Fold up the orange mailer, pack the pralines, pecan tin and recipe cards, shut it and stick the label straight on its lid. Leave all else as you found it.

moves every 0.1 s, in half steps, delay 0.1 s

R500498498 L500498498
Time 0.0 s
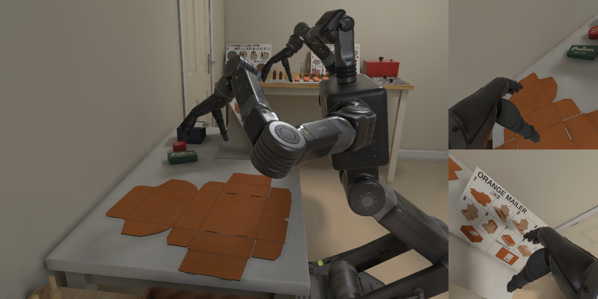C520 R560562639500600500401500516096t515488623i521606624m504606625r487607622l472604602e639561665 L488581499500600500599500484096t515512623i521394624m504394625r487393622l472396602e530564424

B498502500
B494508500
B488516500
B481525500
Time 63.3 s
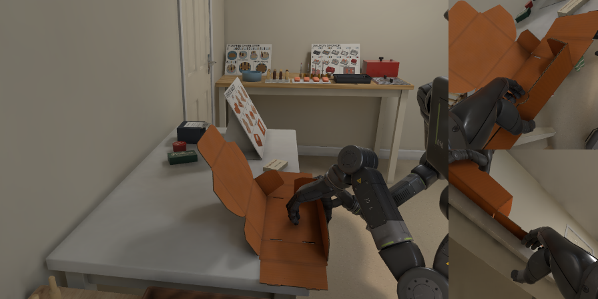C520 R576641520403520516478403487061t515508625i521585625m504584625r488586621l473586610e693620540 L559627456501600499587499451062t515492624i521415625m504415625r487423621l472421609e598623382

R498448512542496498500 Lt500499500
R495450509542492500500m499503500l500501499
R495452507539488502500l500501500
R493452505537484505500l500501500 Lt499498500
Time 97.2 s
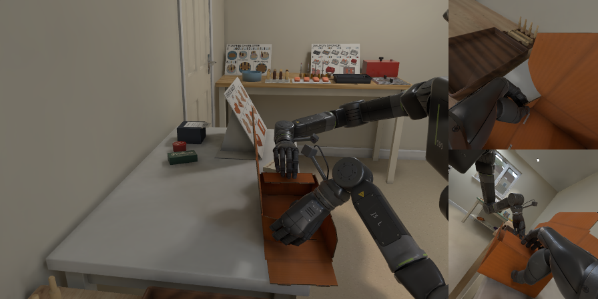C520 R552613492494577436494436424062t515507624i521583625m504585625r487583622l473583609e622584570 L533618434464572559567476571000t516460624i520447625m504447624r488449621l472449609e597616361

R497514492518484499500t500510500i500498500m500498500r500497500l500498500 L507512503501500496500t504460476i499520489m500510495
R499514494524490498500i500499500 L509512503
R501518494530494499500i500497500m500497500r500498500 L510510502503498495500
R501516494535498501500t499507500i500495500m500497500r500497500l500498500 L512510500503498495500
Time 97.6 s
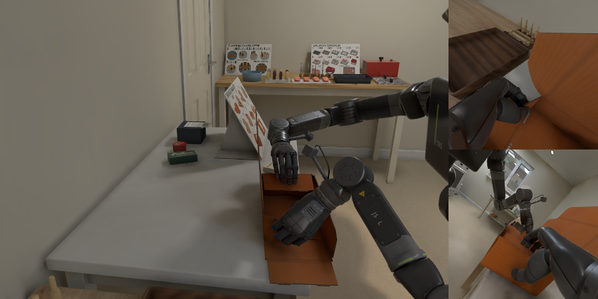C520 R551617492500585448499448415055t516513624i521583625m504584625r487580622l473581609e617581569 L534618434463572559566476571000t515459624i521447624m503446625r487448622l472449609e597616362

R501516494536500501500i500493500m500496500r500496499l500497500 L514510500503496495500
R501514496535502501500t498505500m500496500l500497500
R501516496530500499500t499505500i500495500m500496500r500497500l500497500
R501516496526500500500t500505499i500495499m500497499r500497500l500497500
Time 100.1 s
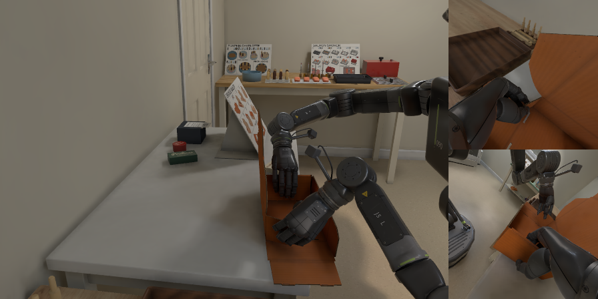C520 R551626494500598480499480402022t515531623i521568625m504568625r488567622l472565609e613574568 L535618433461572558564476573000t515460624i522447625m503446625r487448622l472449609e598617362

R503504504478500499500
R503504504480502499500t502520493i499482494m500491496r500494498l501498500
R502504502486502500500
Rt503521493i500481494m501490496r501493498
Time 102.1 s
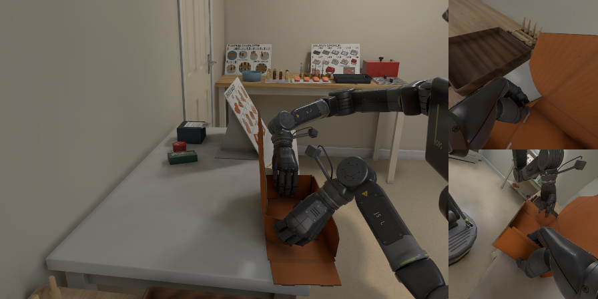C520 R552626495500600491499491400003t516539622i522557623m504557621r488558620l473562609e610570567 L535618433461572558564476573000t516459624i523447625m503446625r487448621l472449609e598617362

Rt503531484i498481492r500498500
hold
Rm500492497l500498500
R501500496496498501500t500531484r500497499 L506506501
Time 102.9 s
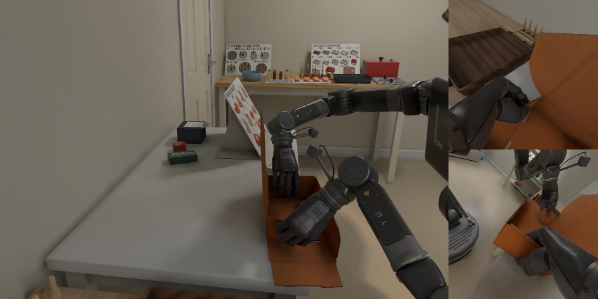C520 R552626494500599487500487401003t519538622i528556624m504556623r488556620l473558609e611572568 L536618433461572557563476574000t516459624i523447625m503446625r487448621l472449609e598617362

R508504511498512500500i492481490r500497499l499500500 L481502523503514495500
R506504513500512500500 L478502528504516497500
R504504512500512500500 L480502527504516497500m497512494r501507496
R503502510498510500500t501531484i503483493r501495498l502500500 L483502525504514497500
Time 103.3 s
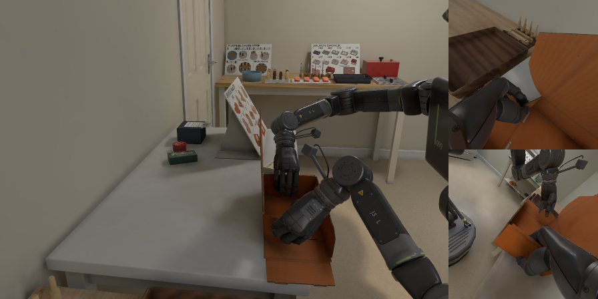C520 R553626497499599487493487401003t516539622i516557623m504557623r487557620l472558609e615571571 L533618436465572560568476569000t516459624i521447625m509446625r488448621l472449609e596616363

L491502518
Lm498513493r501507497
Rt500530484i498481491m501492496l499499499
hold
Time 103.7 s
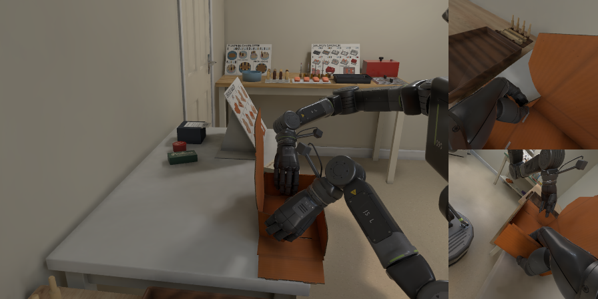C520 R553626498498599486490486402003t517539622i524557624m504557623r488556620l474558609e616571571 L531618438467572561571476566000t515459623i520446625m505446625r487447621l472449609e595616364

Rt499526488i496484493m501493497r500496498l499499500 Lt505467482i500517492m500512494r501506497
R502500500494500499500t499512496i497493497m500497499r500498499l501500500 L507504503501502496500t502485494i500507497m500505498r501502499
R504496499484498500500t500499500i499500500m499500500r500501500l501500501 L510502500501500496500t500501500i501500500m501500500r500499500
R504494499478496501500i501501500m499501500r500501500l500501500 L514500498i503499500m500499500l500499500
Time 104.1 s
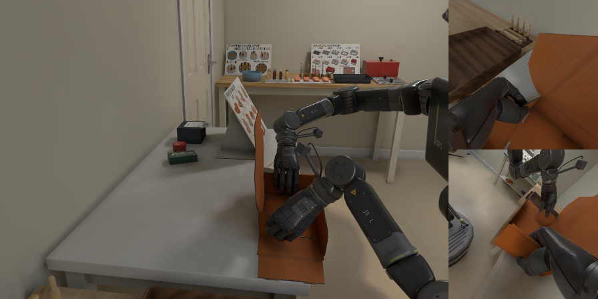C520 R553626498499599484489484402004t517538623i523557624m505557623r488557620l473558609e617572572 L531618438467572561571475566000t514460624i518446625m505446625r488447621l472449609e595616364

R504490497476496504500t500499500i501502500m500502500r500502500l500502500 L516498496502498498500t500501500i501498500m500498500r500498500l500497500
R503488493494498501500t500499500i501503500m500503500r500503500l501503500 L511498494t500501500i500498500m500498500r500497500l500496500
R501486492514500500500t500497499i501505500m500505500r500506500l501506500 Lt500504500i500496500m500495500r500495500l499494500
R500486488530500498500t499488500i499511501m500512501r500511501l501510500 Lt500511500i501489500m500489499r500490500l499487500
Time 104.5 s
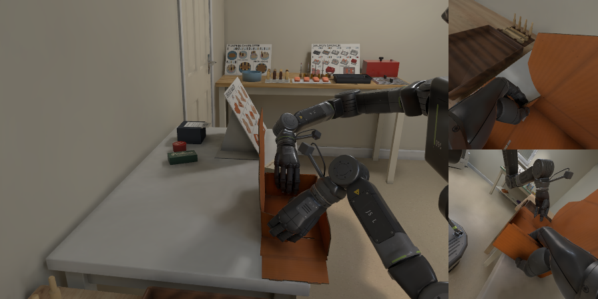C520 R554625497498597475492475403011t517534623i524560624m504560623r488559620l474560609e618573572 L533618438467572561569474567004t515462624i520443625m505443626r488444621l472446609e596616364

R500492488532500497500t498480501i499516501m500517502r500515501l499517500 Lt500516500i501482499m499483499r500490500l500482500
R500498488530500498500t498482501i498513501r500513501l499515500 Li501486500m499487500r500486501l501484500
R500504488524500498500t499491501i498508500r500509500l499511500 Li501493500m499494500r500488501l501489500
R500506488520500499500i498503500r500505500e473478484 Li500500501r500490501
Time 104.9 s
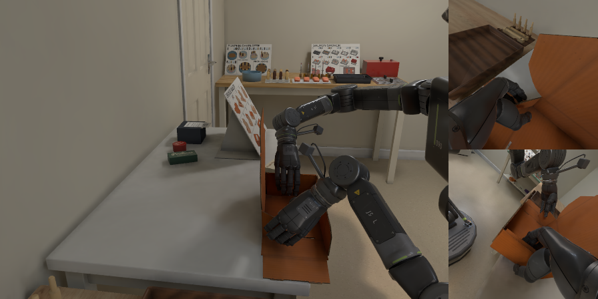C520 R554624496500600495492495400045t515515624i523576626m504576625r488575621l473578610e612568569 L533618438468572561570474567035t514477624i521426625m504427625r487430621l472428609e596616364

R500508490518500499500 Lm500501500r500498500
R499508492514500500500t500501500
R501510492510500499500 Lr500503500
R501512494
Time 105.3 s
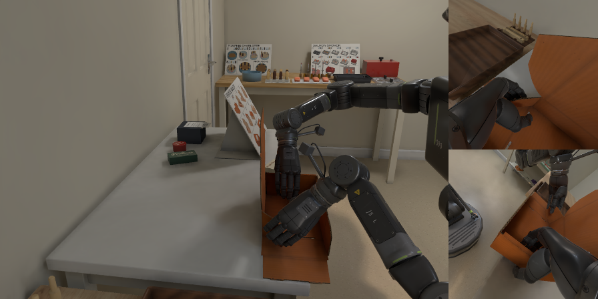C520 R553626494501600506492506401047t515515624i521577625m504577625r488578621l473581610e608565567 L533618438468572561570474567036t514479624i521427626m504427625r487425622l472425609e596616364

R501512496
R502514500
R502520502
R502520502i499503500m500502500
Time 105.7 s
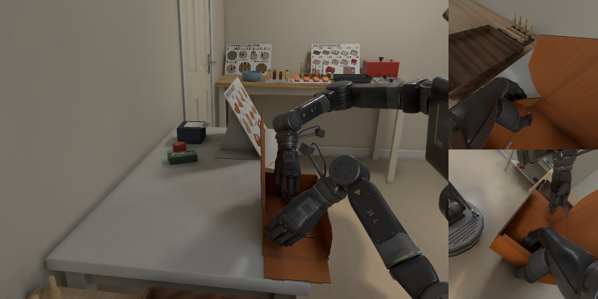C520 R553627493501600506491506401045t515516624i521575625m504576625r488578621l473581610e608566566 L533618438468572561570474567036t514479624i521427626m504427625r487426622l472425609e596616364

R503520504m500503501
Ri499505501m500504501
hold
Ri499505502m500505502
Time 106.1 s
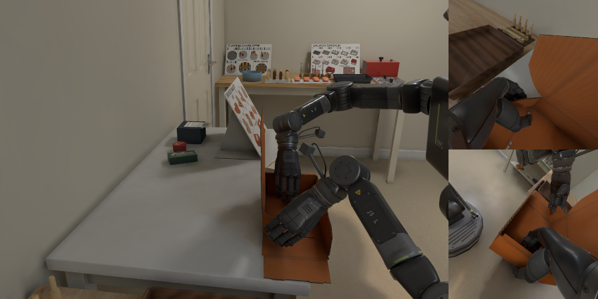C520 R553627493501600505492505400045t515516624i521575624m504576624r488578621l473581610e608566566 L533618438468572561570474567036t514479624i521427626m504427625r487427622l472425609e596616364

Ri499506502 Lr500501499
hold
Ri499507501m500505501
L498500500
Ri499508501
Lr500501500
hold
Ri499509501 Lr500500501
L507498503
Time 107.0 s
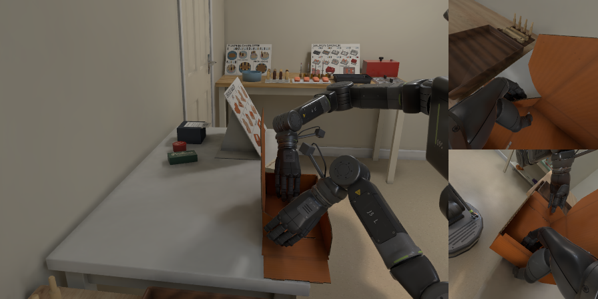C520 R553627494501600505492505400046t515516624i521576625m504578625r488578621l473581610e608566566 L533618438468572561570474567036t514479624i521427626m504427625r487427621l472425609e596616364

L530494514500498498500e497504509
Ri500510501 L550492525
L554492534500496500500
Rm500504502 L541494544
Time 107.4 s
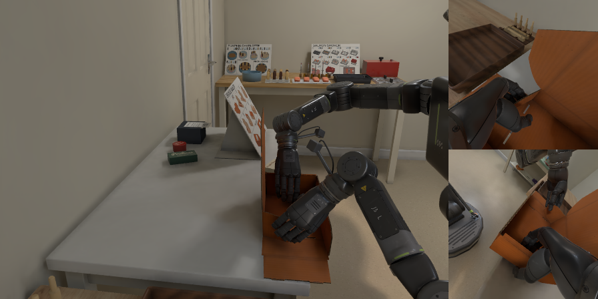C520 R553627494501600505492505400046t515516624i521576625m504578625r488578621l473581610e608566567 L541617441467572561569474568037t514479624i521426626m504427625r487427622l472425609e596618367

Ri499511501 L519496558
L496498565e475502562
L473500563500500498500i501503499e470494559
Ri499511500m499503501 L471498547e474492544
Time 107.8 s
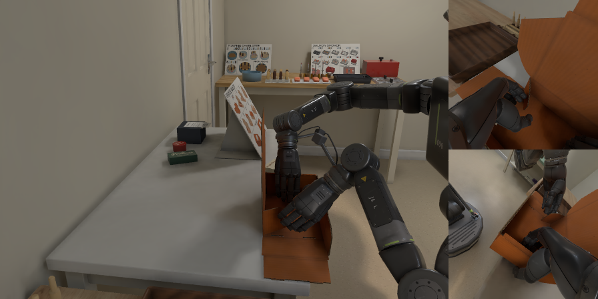C520 R553627494500600505492505400047t515516624i521576626m504579625r488578621l473581610e608566567 L542616453466572560568474569037t514479624i521427625m504427625r487427622l472425609e593619378

L488494516e489496518
Ri499511500 L510486488i500501500e501500492
L523474464e505498477
Ri500512501 L519460455e498492474
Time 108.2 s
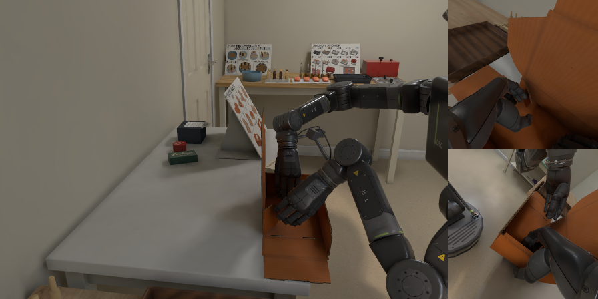C520 R553627494500600505492505400047t515516624i521577625m504579625r488578621l473581610e608566567 L542614453467572561568474569035t514479624i521429625m504427625r487427622l472425609e592618379

Rm500502502 L512448458e485486484
L505444469498504500500e478480489
L507458477492514503500i500499500e481480483
Rm500501501 L507474481489524508500
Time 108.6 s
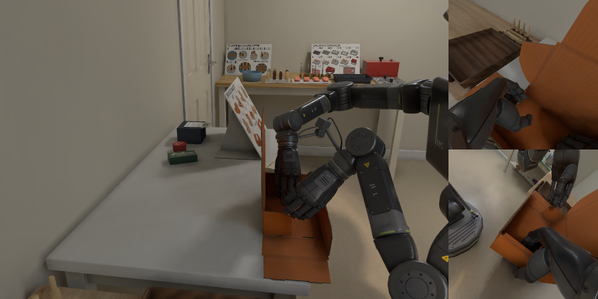C520 R553627494500600505492505400047t515516624i521577626m504579626r488578621l473581610e608566567 L544604447468573560570476567035t514479624i521429625m504427625r487427622l472425609e588615376

Ri500512500 L510490484485532508500
Rm499501501 L510496486483536511500
L512498488481538511500
L512500488481538511500
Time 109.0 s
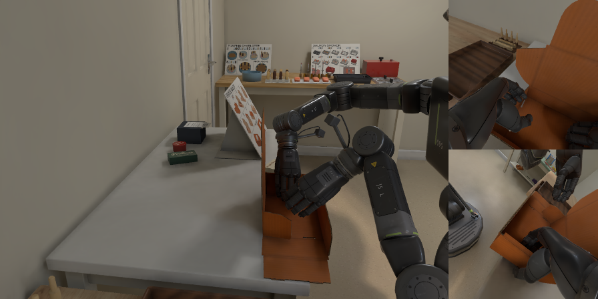C520 R553627494500600505492505400047t515516624i521577625m504578625r488578621l473581610e608566567 L547603444476578559585487551036t514479624i521428625m504427625r487427622l472425609e589612367

L512498488481538511500
Ri500512500 L512498488481538511500
Rm499501501 L512498488481538511500e502470449
L512498488481538511500
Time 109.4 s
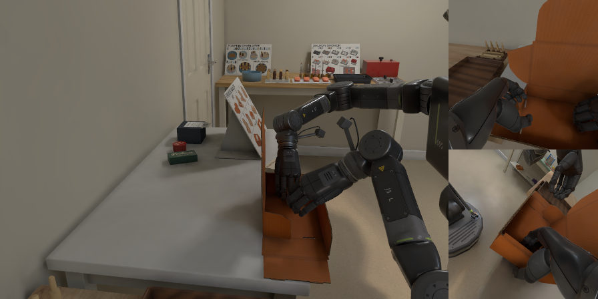C520 R553627494500600505492505400048t515516624i521578625m504578625r488578621l473581610e608566567 L550603442484583553596499529036t514479624i521428625m504427625r487427622l472425609e589607358

L512498488483536511500
L513498490483536511500
L513498490481538509500
L513498490481538509500
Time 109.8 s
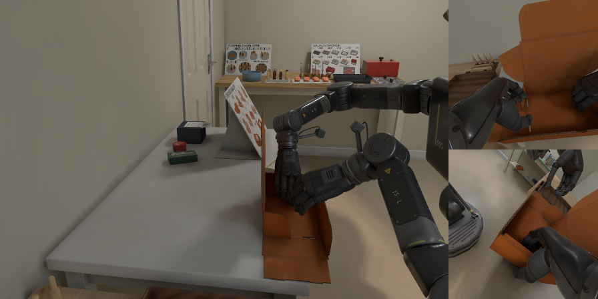C520 R553627494500600505492505400048t515516624i521579625m504578625r488578621l473581610e608567567 L553603439490588546600508504036t514479624i521428625m504427625r487427622l472425609e591602350

Ri501510501m500501501 L513498490481538511500
Ri501509501 L513498490483538511500
L513498490481538511500
Ri500508501 L513498490481538511500
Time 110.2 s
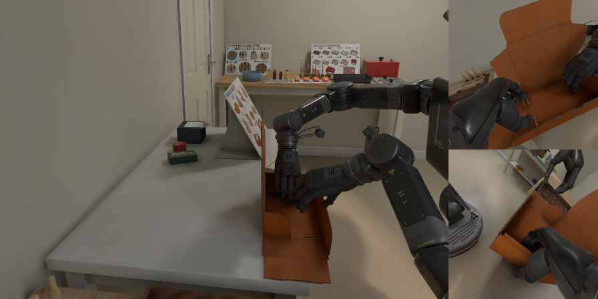C520 R553627494500600505492505400048t515516624i521579626m504578625r488578621l473581610e608566567 L556603437494593537596515478036t514479624i521428625m504427625r487427622l472425609e592597343

Rm499501501 L515500490481536511500
L515500490483536511500
Ri500508500 L515498492483536509500
L513498492481538509500
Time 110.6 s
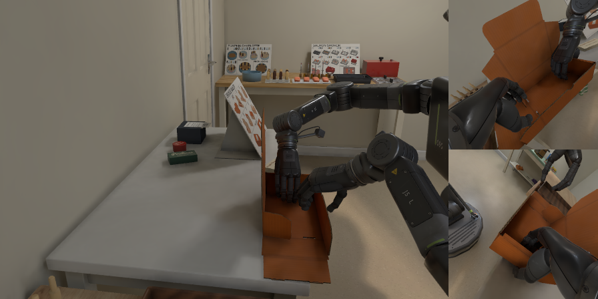C520 R553627494501600505492505400047t515516624i521579626m504578626r488578621l473581610e608567567 L559603435495596526587517453036t514479624i521428625m504427625r487427622l472425609e593592338

Ri500507500 L513498492481538511500
L515502490481538511500
L515504492483536511500
L513516492483534509500
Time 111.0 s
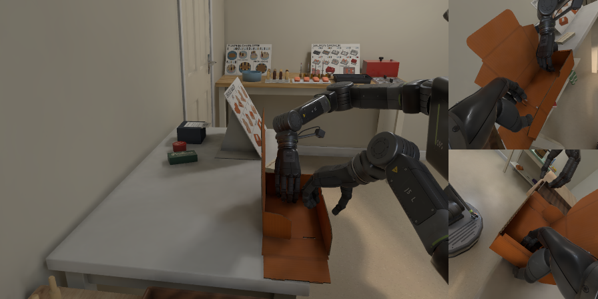C520 R553627493500600505492505400047t515516624i521579625m504577625r488578621l473581610e608567567 L562603433493599516571516432036t514479624i521428625m504427625r487427622l472425609e594587335

L507536495489528506500
Ri500506501 L499552496493522505500
L488556500493520507500
L478544503492522511500
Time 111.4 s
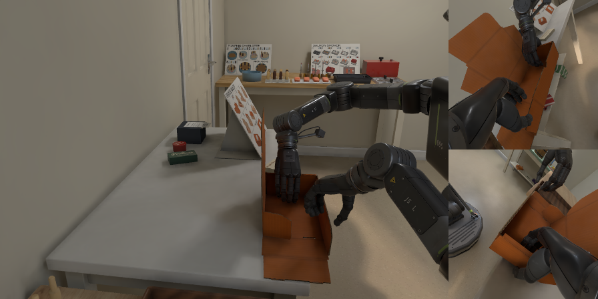C520 R553627493500600505492505400047t515516624i521578626m504577625r488578621l473581610e608567567 L562612432490599510558514420036t514479624i521428625m504427625r487427622l472425609e597588333

Rm500503500 L473526508492528513500
L473512512492534517500
L476502514492538517500
L480500517492540517500
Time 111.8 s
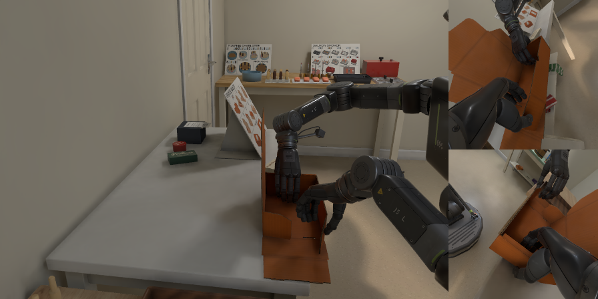C520 R553627493501600505491505400048t515516624i521578626m504579625r488578621l473581610e608567567 L557615433482598508538514409037t515479624i521428625m504427625r487427622l472425609e595588334

Ri500505500 L483498519494540515500e479488509
L483500525498540512500t499500500e478490513
Rm500500501 L481498533499536506500
Rm500500501 L481498545500526498500
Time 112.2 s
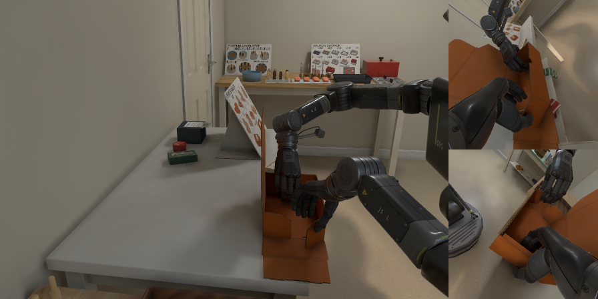C520 R553627493501600505491505400048t515516624i521578625m504579625r488578621l473581610e608567566 L554615438476597511512514402038t516480624i521428625m504427625r487427622l472425609e591586337

L482498555502508488500t499498500
Ri500505501 L489498560505490477500
Rm500500501 L498498557504476473500
L514500551504470475500t499497500
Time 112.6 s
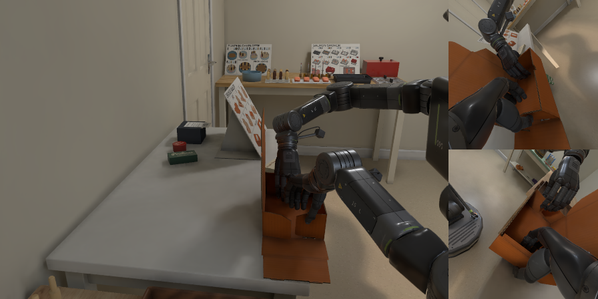C520 R553627493500600505492505400047t515516624i521578625m504578625r488578621l473581610e608567566 L553615449488599512516514402038t515481624i521428625m504427625r487427622l472425609e583589347

L531502544503464481500t499496500
Ri500505501 L531500532502468490500
L503492508502484500500t501497500
L478488487501498504500
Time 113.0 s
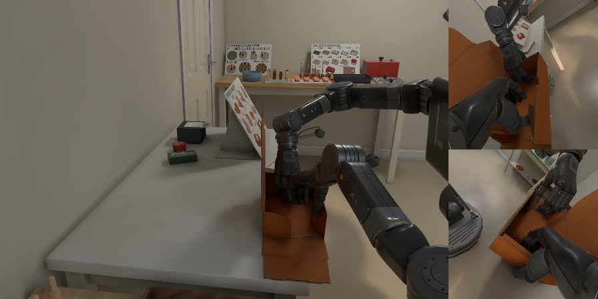C520 R553627493500600505492505400048t515516624i521578625m504578625r488578621l473581610e608567566 L557615455494599512535514407035t513477624i521428625m504427625r487427622l472425609e581593353

L476492485t503499500
R503522504506500499500m500499501 Lt502500500
Lt502500500
Ri499505501 L500498500t502501500
